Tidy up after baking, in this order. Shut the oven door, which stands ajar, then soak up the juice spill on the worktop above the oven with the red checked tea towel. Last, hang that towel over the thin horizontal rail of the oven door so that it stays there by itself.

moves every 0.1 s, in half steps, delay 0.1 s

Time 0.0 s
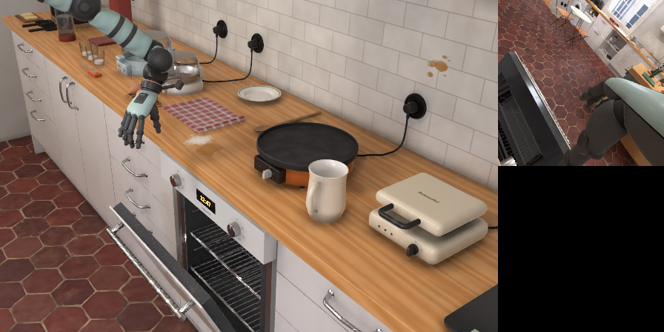C528 R424685636500600500455500411096t515488623i526605624m505606625r484606622l460602603e380592665

hold
R500502497500498500500t500503501i500497501m500496500r500496500l501497501
R503506494500494500500t500507501i499493501m500493500r501493500l501495503
R503514489497490500500t500510501i499490501m500490500r501490500l501493503
R507522483496484498500t500511500i499490500m500489500r501490500l501494503
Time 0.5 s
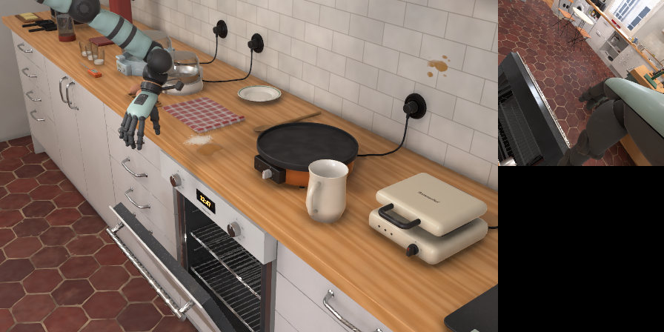C528 R424686635500600499459499409089t515495624i525598626m505599625r485599622l461597606e379594664

R510528475496478498500t500510500i499490500m500489500r501490500l501495502
R509536468494472500500t500510500i499490500m500489500r501490500l501494502
R512538465493468498500t500506500i500496500m500495500r500495500l502492502
R509538462493466498500t500505500i500497500m500495500r500495500l502493501
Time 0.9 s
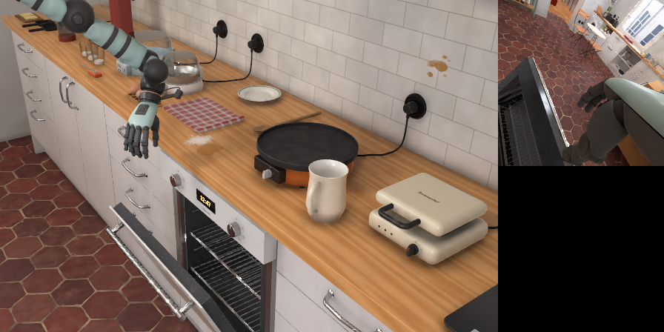C528 R426694628501600495479496402065t515507624i524586626m505586625r486587622l463589609e373603661

R509536462490466498500t500505500m500499500
R506534465490466498500t501518499i499491500m500495500
R505530466490466498500t500501500i500498500m500499500
R500526465489466499500
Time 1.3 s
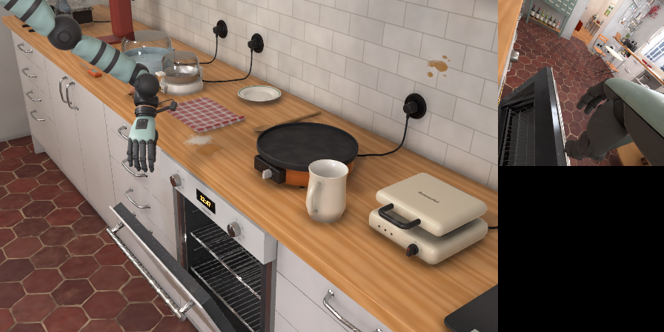C528 R428701620503599489505489401049t516518624i524581626m505583625r486584622l464584609e363614656

R499524466487466498500
R496522466487466498500
R495520467489466499500
R494516470489468499500t500499500
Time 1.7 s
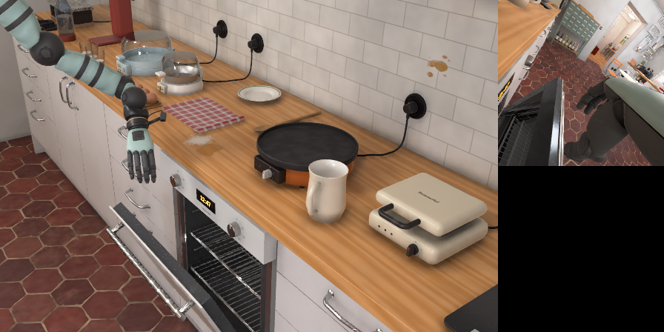C528 R428706612507598481530480407058t515510624i524583626m505584625r486584622l464584609e350624650

R490514468486468499500
R489514470486466499500
R489512470486466499500
R487510471486468499500
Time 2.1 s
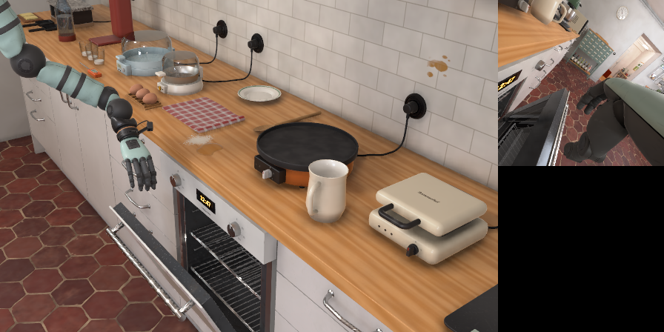C528 R426709605513596474553471420059t515510624i524584626m505584625r486584622l464584609e336630644

R486508472487468501500
R483506472487468501500
R483506472484468501500
R483504475484468501500
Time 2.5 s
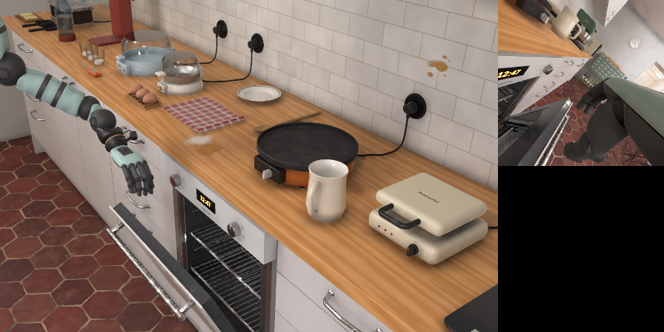C528 R423710598519593467571464439059t515510624i524584626m505584625r486584622l464584609e323634640

R481502476484468501500
R477504475486468502500
R479502476484470503500
R477500478483470502500
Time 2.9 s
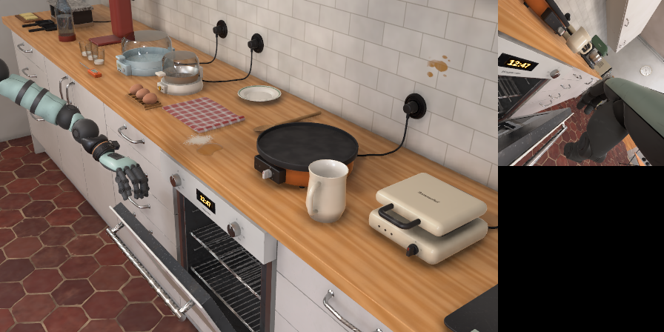C528 R418710593526589462584460463059t515510624i524584626m505584625r486584622l464584609e312636638

R477500480483470502500
R474500480483470502500
R475498482483470502500
R473500482481470503500
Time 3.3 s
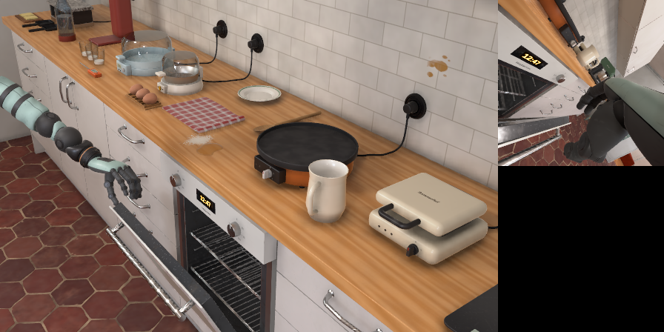C528 R413710588534584457590458489059t515510624i524584626m505584625r486584622l464584609e305636639

R473500482481470503500
R471498483481470503500
R471496483481470503500
R471496486481470503500
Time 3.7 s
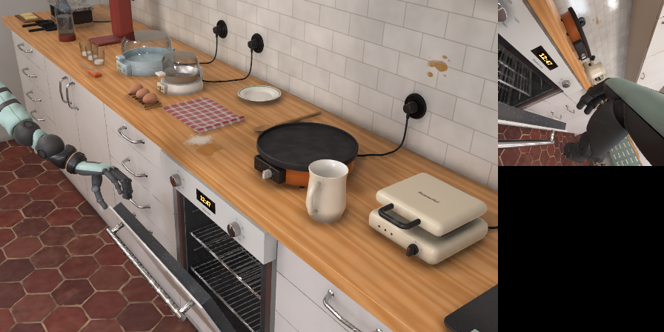C528 R407709584542578453591461516059t515510624i524584626m505584625r486584622l464584609e303636640

R471496486480470505500
R471498486480470505500
R471498486481472503500
R471496486481472503500
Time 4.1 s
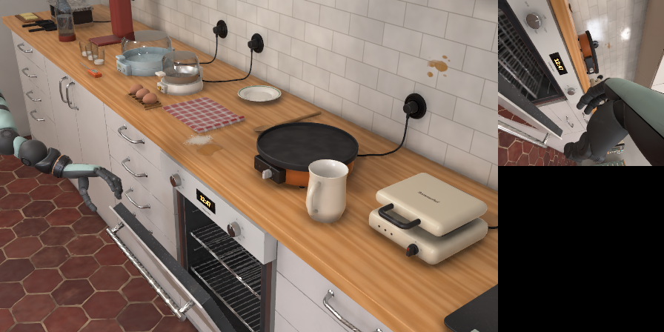C528 R401708581550572452585468541059t515510624i524584626m505584625r486584622l464584609e305636638

R474496489484476503500
R478496488489480502500
R483498493491486502500
R490500495493490501500
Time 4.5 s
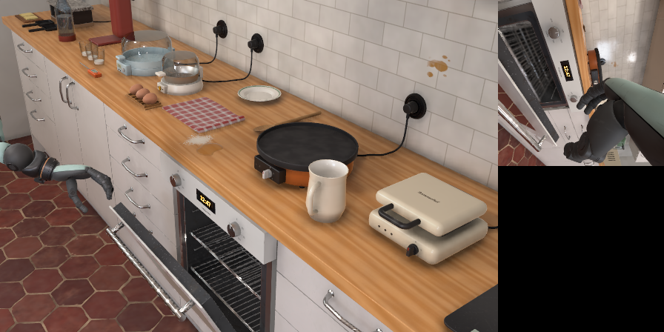C528 R396707578556567452578475557059t515510624i524584626m505584625r486584622l464584609e307636633

R496500498
hold
R500500500
hold
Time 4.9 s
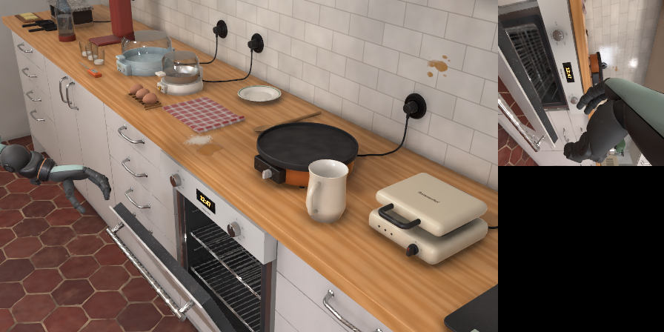C528 R395707578558567453577476559059t515510624i524584626m505584625r486584622l464584609e307636632

hold
R500502500
R500510500e500508500
R500518500e499520501
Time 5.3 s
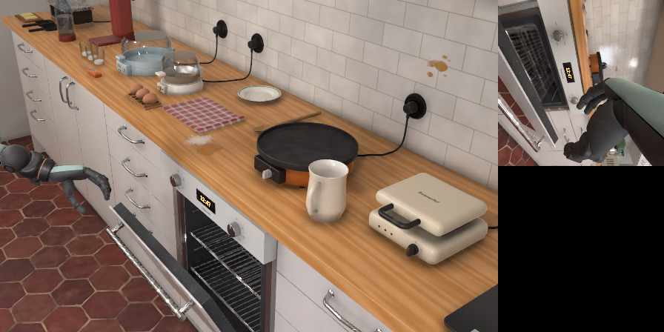C528 R395708578557567453577476559059t515510624i524584626m505584625r486584622l464584609e307636632

R500526500e499528501
R500532500e499534501
R500540500e500538500
R500548500e502540496
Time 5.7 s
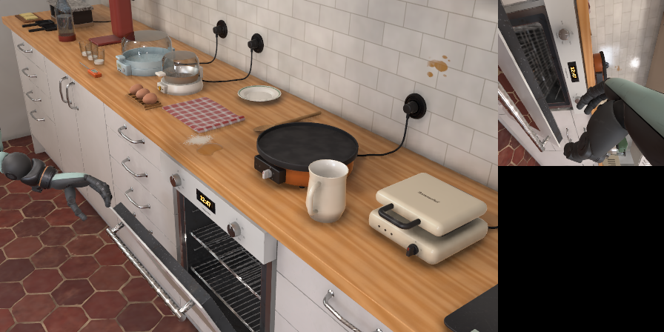C528 R395715578557567453577476559059t515510624i524584626m505584625r486584622l464584609e307644632

R500550500e502540493
R500544500e502540496
R500540500e500540500
R500538500e500540500
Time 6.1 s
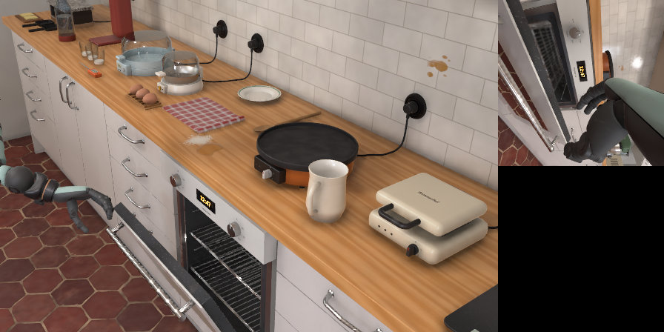C528 R395726578558567453577476559059t515510624i524584626m505584625r486584622l464584609e308653631

R500540500e500540500
R500538500e499540501
R500538500e500540500
R500538500e500540500
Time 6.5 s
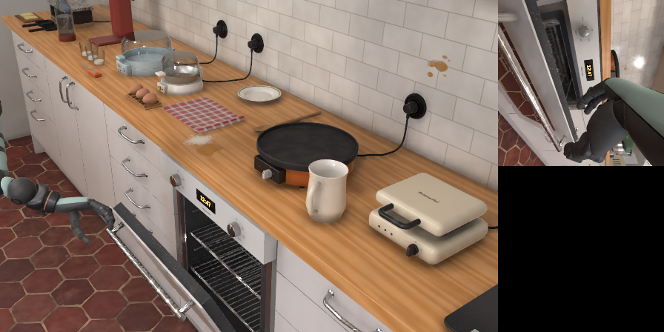C528 R395734578558567453577476559059t515510624i524584626m505584625r486584622l464584609e308662631

R500542500e501540499
R500540500e500540500
R500536500e499540501
R500540500e500540500
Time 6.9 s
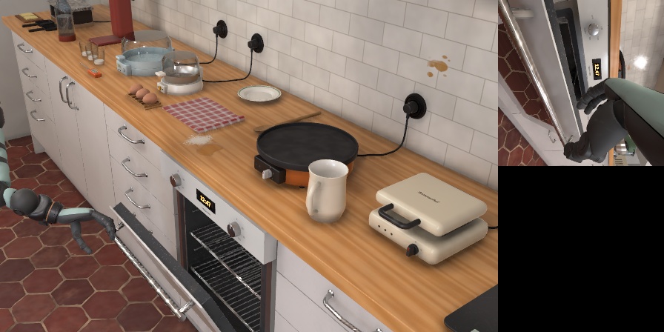C528 R395743578558567453577476559059t515510624i524584626m505584625r486584622l464584609e308670631

R500540500e500540500
R500538500e499540501
R500540500e500540500
R500542500e500540500
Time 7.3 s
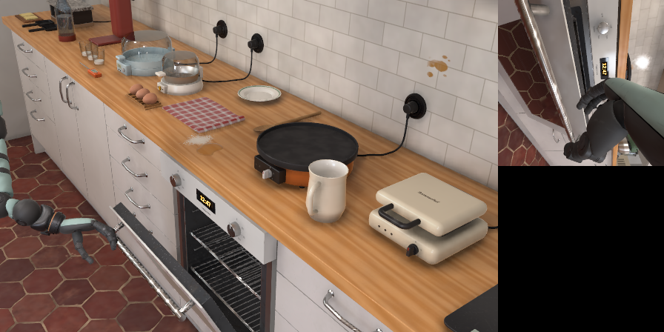C528 R395752579557567453577476559059t515510624i524584626m505584625r486584622l464584609e308679631

R500540500e500540500
R500540500e500540500
R500538500e500540500
R499536499e499540501
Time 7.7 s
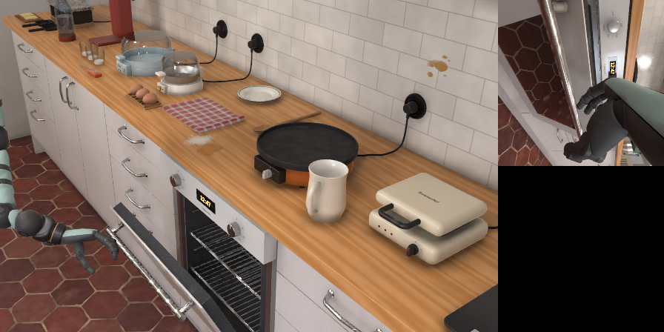C528 R395761578558567453577476559059t515510624i524584626m505584625r486584622l464584609e308688631

R500540500e500540500
R500540500e500540500
R500538500e500540500
R500540500e500540500
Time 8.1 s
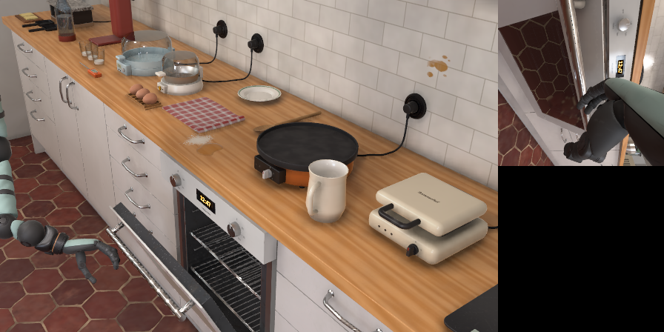C528 R395770578558567453577476559059t515510624i524584626m505584625r486584622l464584609e308697631

R500536500e500540503
R500528500e497540508
R500520500e498530507
R500510500e500514503
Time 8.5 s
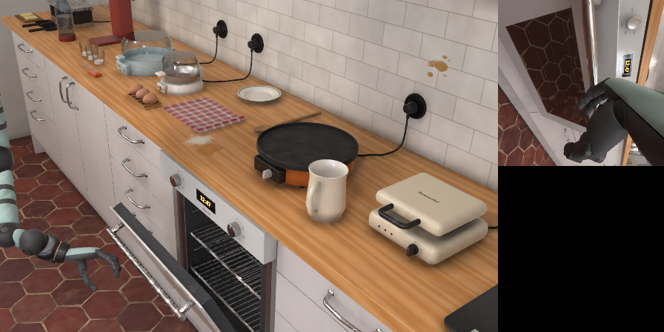C528 R395776578557567453577476559059t515510624i524584626m505584625r486584622l464584609e307705632

hold
hold
hold
R500502500
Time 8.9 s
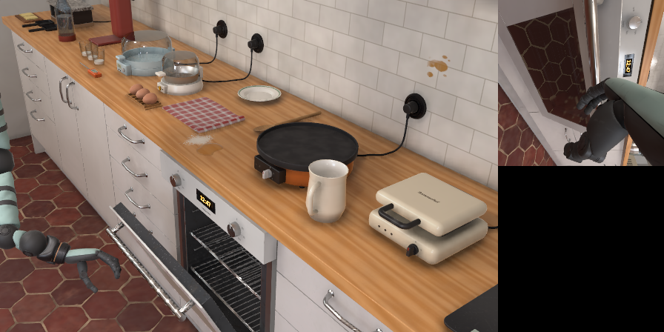C528 R395777578557567453577476559059t515510624i524584626m505584625r486584622l464584609e307706632

hold
R501502501
R507500505
R514500509
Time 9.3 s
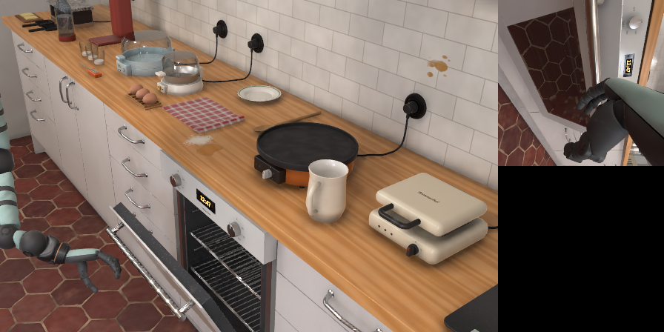C528 R396777579557567453577476559059t515510624i524584626m505584625r486584622l464584609e307706632

R522500518
R530496524499498501500
R537490529
R544482531
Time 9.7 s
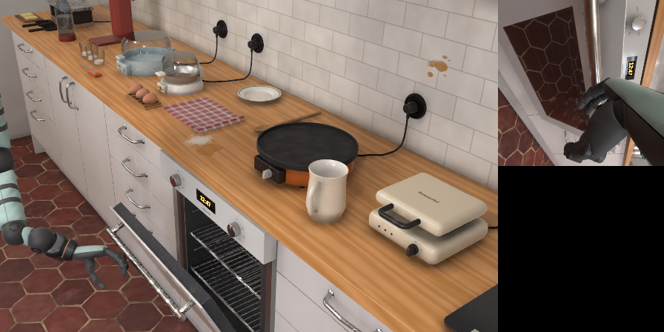C528 R402776583557567453577477560057t515510624i524584626m505580625r486584622l464584609e307706635

R549476537
R560472543m500508500
R561472544m500510500
R559476544m500511500
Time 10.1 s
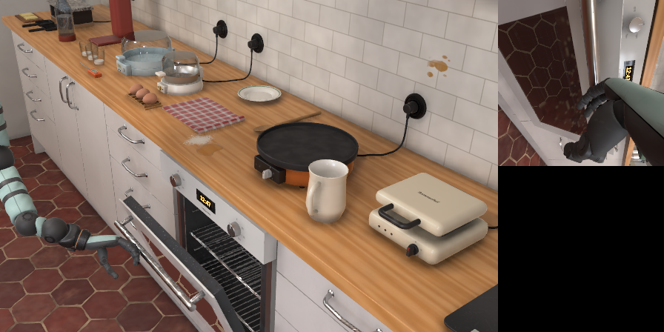C528 R412769590558567453576475560057t515510624i524584626m505579625r486584622l464584609e306706637

R559480544m500510500
R557482543m500509500
R554482542m500507500
R549484539m500505500
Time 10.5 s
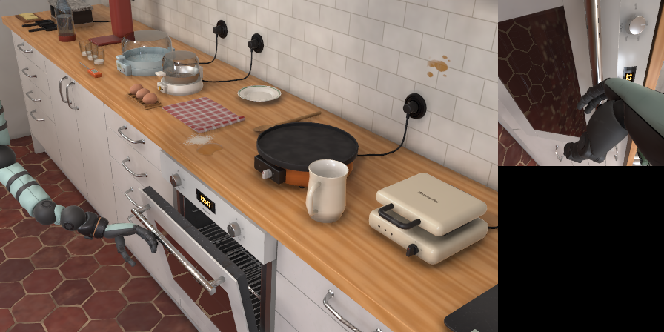C528 R423765598558567453577475560060t515510624i524584626m505586625r486584622l464584609e307706637

R545486535
R538488530m500502500
R531492523m500499500
R525494515m500496500
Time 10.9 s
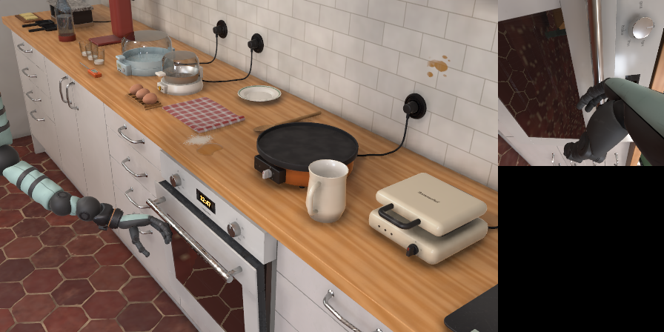C528 R432762605557567453577476560062t515510624i524584626m505589625r486584622l464584609e310706636

R519496512m500495500
R512498511
R508498506
R506500503m500499500
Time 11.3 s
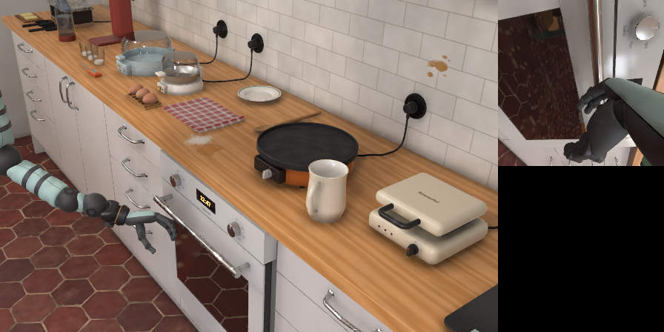C528 R435762607557567453577477560059t515510624i524584626m505585625r486584622l464584609e312706636

hold
hold
hold
R497490500
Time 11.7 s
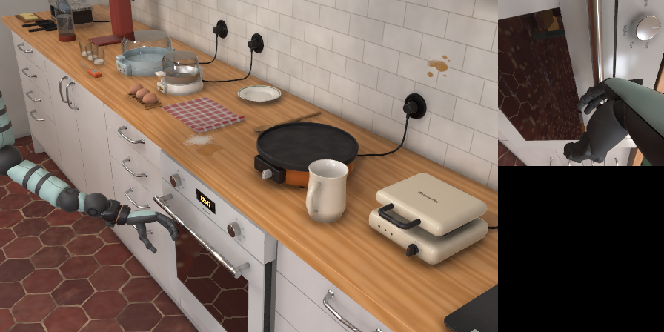C528 R435762607557567453577476560059t515510624i524584626m505584625r486584622l464584609e312706636

R493478501
R489462502500498497500
R486448502500494497500
R483430505500494497500
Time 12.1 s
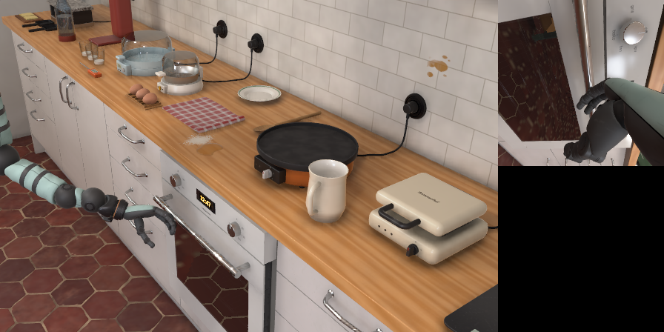C528 R433754608559566454575476561059t515510624i524584626m505584625r486584622l464584609e308706637

R483414508500494497500
R482406510500492497500
R485402513499490496500
R491402519499490496500
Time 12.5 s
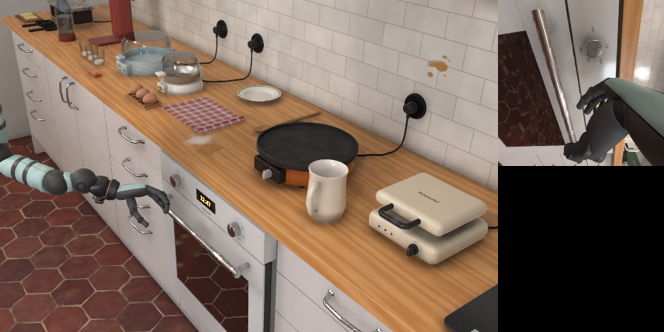C528 R429733610563565458571474566059t515510624i524584626m505584625r486584622l464584609e304706639

R496404525500492497500
R500404530500490497500
R504404534500490497500
R508408539499490496500
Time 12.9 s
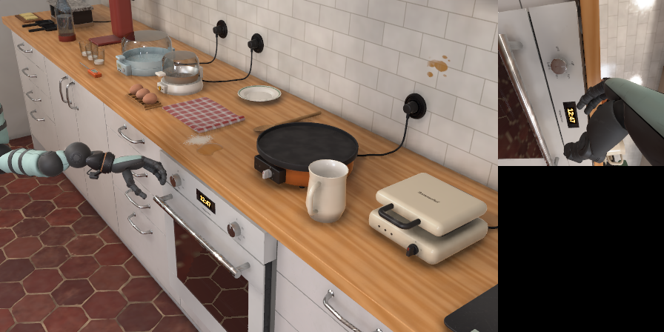C528 R429712617568563462565473571059t515510624i524584626m505584625r486584622l464584609e307706638

R513410545497488497500
R517416549497486497500
R523422555497486497500
R528430561497486497500
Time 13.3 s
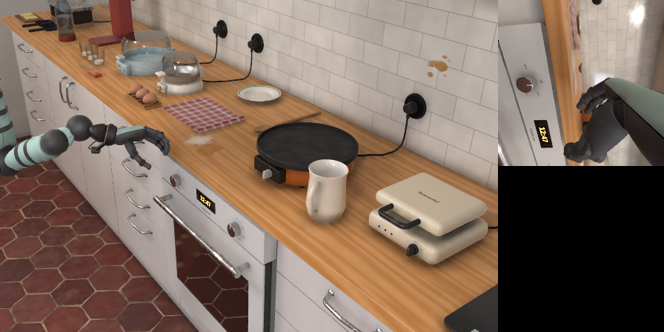C528 R433693628573560467557473577059t515510624i524584626m505584625r486584622l464584609e318705633

R533438567497484500500
R539450573496482501500
R544462576496482501500
R547476582496480501500
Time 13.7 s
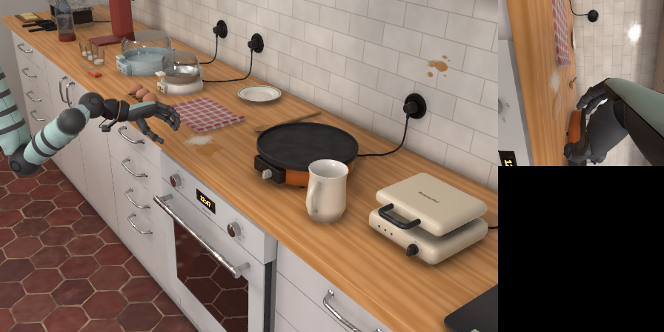C528 R441681644576559474547476585059t515510624i524584626m505584625r486584622l464584609e335701630

R549488585496480501500
R551498583496478504500
R551506583494478505500
R551512583493478504500
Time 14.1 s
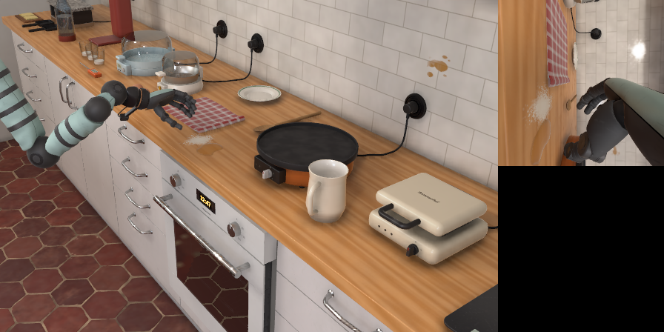C528 R453680663578561484534481592059t515510624i524584626m505584625r486584622l464584609e348695634

R548520586494478503500
R548524583494478503500
R550526582493478504500
R550526579494480503500
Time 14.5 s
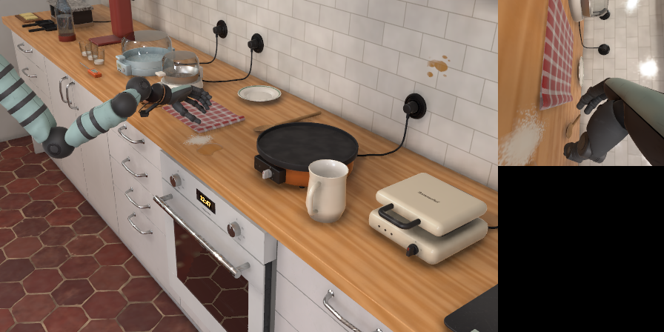C528 R464685683578563494518487598059t515510624i524584626m505584625r486584622l464584609e358689640

R546526575494480503500
R536524561494484503500
R530520548496488501500
R518514535499490501500
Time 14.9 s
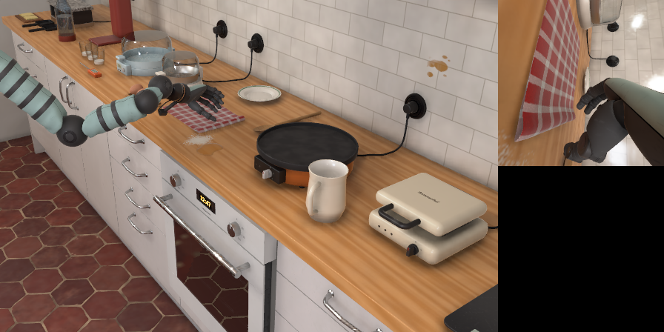C528 R473690697577564501506492599059t515510624i524584626m505584625r486584622l464584609e366683646

R512508522500494500500
R507504510
hold
hold
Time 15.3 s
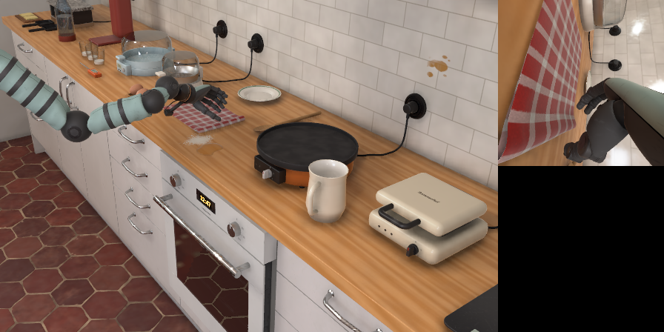C528 R474692701577564503503492600059t515510624i524584626m505584625r486584622l464584609e368681647

hold
hold
hold
R501504499
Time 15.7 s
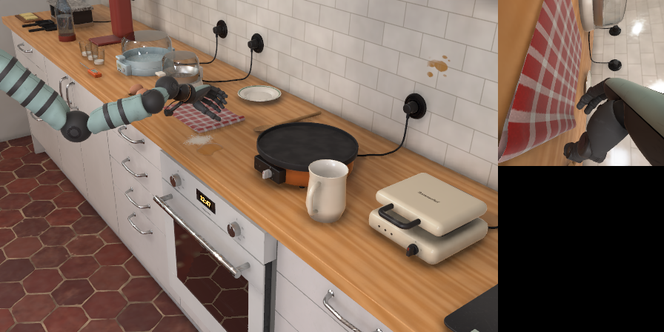C528 R474692700577564503503492600059t515510624i524584626m505584625r486584622l464584609e368681647

R503510500
R504512499
R503510500499498501500
R503510500
